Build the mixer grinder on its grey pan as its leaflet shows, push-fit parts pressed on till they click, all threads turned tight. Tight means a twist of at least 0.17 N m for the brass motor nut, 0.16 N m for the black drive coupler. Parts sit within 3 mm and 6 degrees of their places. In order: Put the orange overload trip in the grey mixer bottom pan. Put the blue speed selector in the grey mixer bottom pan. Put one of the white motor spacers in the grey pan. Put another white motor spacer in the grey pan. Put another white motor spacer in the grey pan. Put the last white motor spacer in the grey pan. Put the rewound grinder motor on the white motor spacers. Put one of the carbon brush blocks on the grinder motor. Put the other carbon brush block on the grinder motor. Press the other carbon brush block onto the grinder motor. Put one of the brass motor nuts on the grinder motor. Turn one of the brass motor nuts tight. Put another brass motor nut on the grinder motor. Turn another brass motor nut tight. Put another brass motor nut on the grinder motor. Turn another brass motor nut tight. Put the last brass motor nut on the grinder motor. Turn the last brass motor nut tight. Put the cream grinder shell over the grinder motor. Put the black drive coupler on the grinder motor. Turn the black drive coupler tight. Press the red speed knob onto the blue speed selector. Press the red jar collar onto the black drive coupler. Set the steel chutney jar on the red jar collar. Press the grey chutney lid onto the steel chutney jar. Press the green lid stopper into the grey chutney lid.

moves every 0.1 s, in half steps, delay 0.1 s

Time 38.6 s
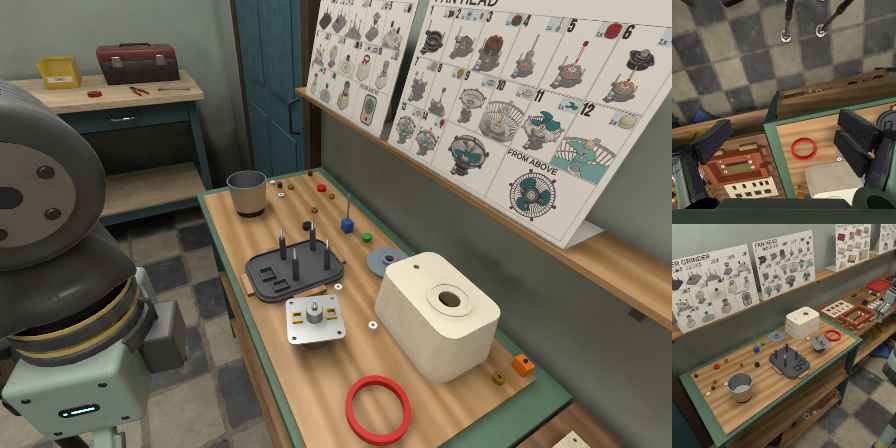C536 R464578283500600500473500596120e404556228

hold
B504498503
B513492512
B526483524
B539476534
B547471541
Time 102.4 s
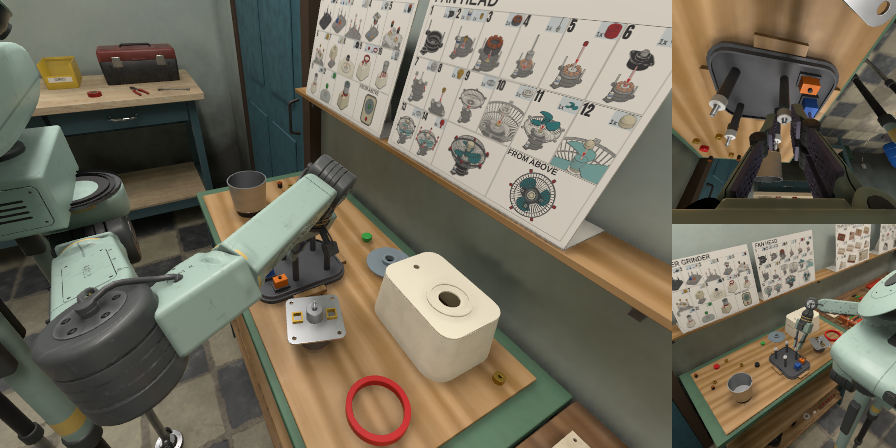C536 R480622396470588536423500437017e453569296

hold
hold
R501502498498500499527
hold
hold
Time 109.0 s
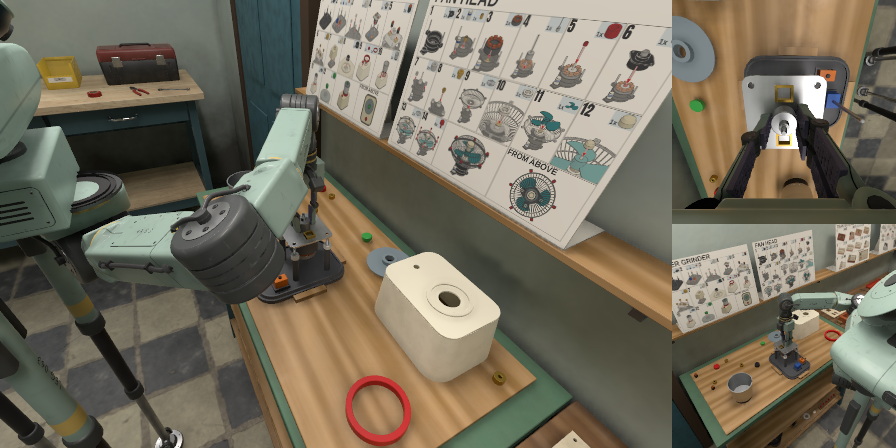C536 R483612412500600500413500451031e472560323

R500500500495504496500
R498502499
R498502499
R498506499
R500508500
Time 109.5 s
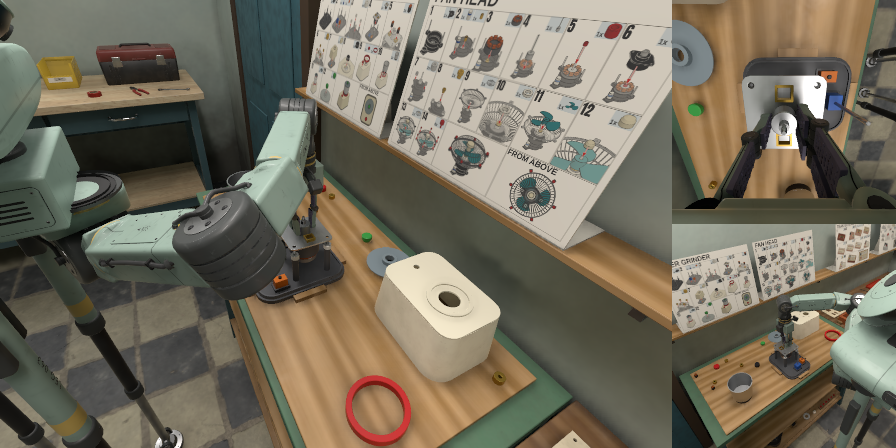C536 R483614412502600497412500452031e472560324

R500512500
R498512499
hold
R498494499
hold
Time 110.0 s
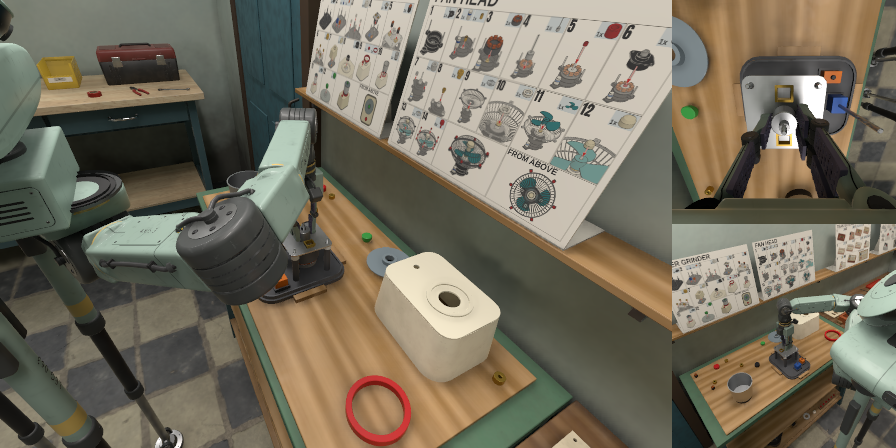C536 R483618412502600497412500452031e473561323

hold
R500502500501500498510
R500502500501500498508
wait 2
R501496498
R501486498
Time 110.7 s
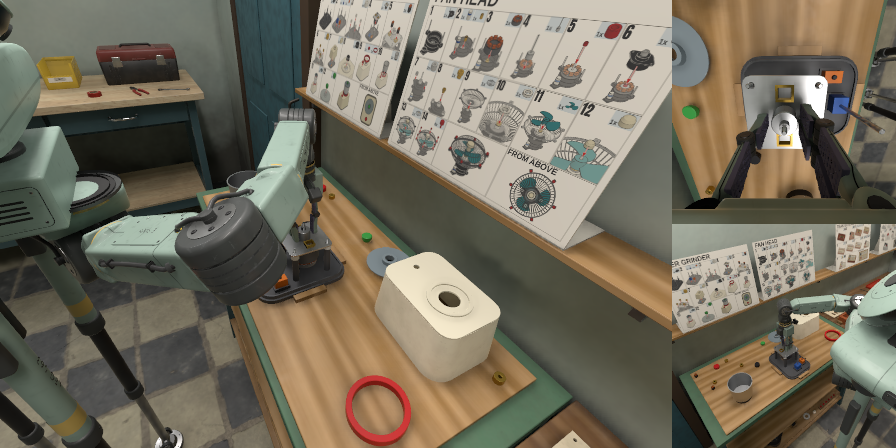C536 R483619412502600498412501452039e472561323

R500476500
R500468500
R498472499
hold
R500498500
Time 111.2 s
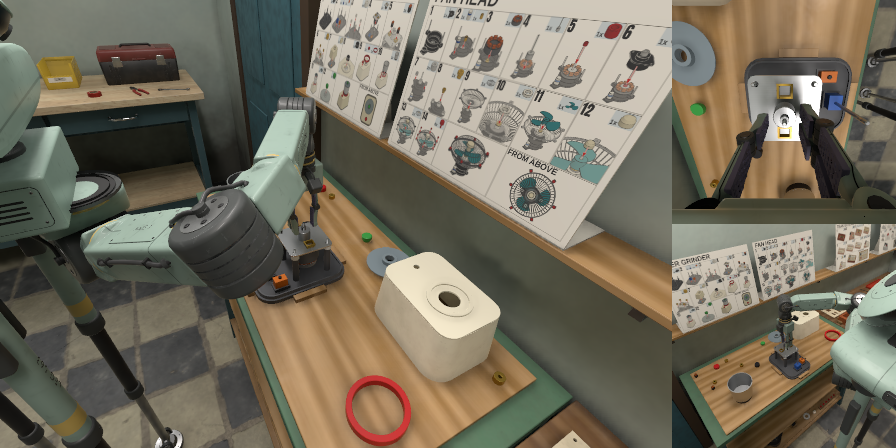C536 R483613412503600498412501452039e471559323

hold
hold
R486494519499490502485e513504519
R471490539499478502500
R465496558499468502500
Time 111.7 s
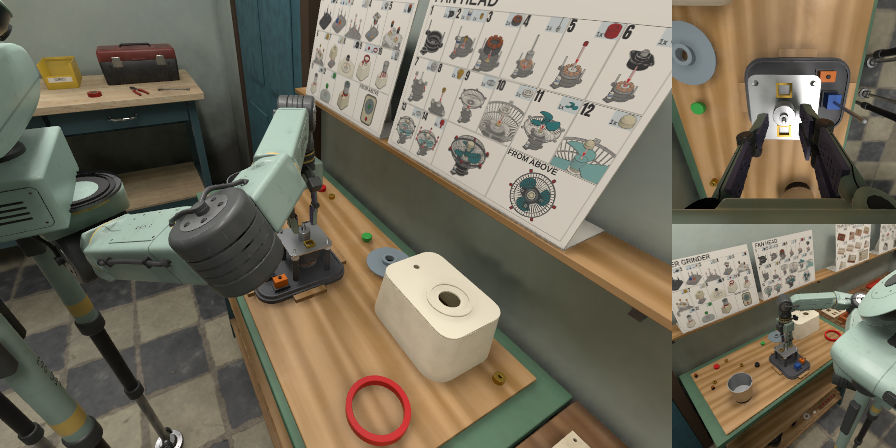C536 R482612413502600498413501450039e472559325

R468502570499462502500
R472510577499456502500
R472514583499452502500
R473518588502450501500
R474518590502450501500e528524591
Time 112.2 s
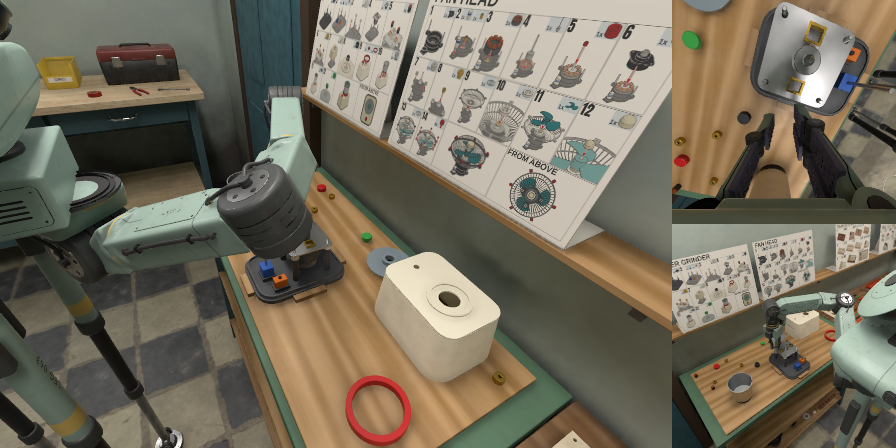C536 R473613431501600497436498423024e480560343

R474520590502448501500
R473522592501446503500
R476522591502448501500
R477522593502446501500
R477524595502446501500
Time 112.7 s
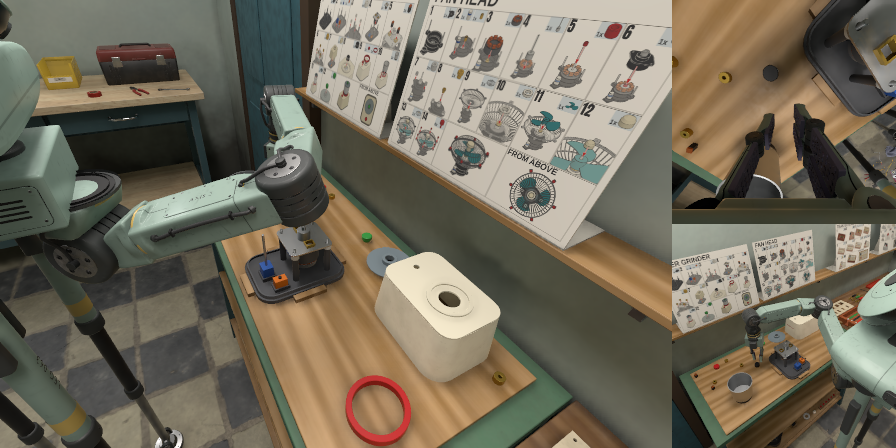C536 R466619457501600498484498401024e484566373

R477524593502448501500
R475524593502446501500
R475522593502446501500
R477522593502448501500
R478522590503450499500
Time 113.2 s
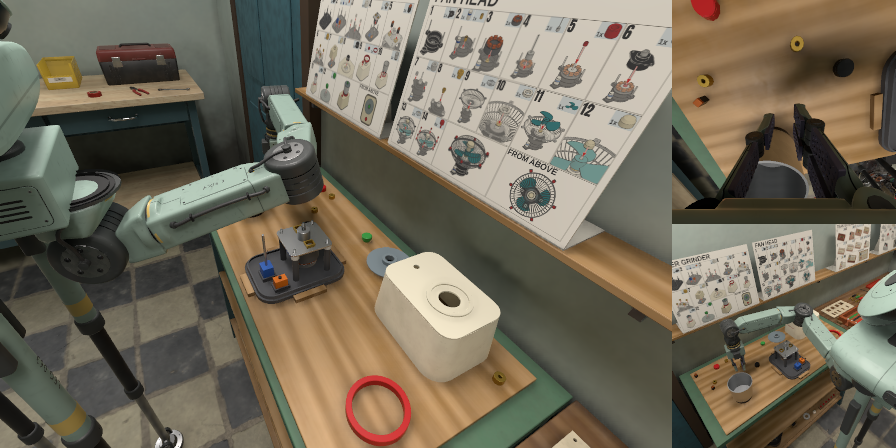C536 R459624480500600498528498404024e481571393

R479522588504450499500
R480522584504452501500
R482522578502454501500
R483520574503456499500
R486518565503464499500
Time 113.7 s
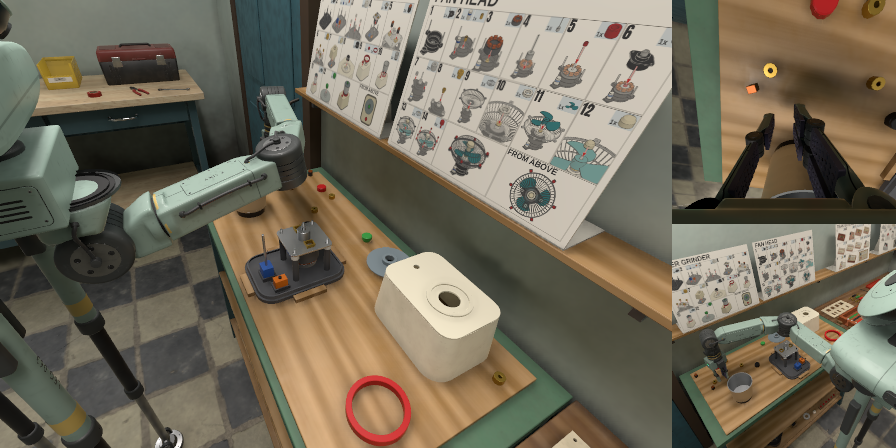C536 R453630502500600498567499426024e471577415

R490518553503472499500
R495514530502484501500
R499510510
hold
R502502501503500499500
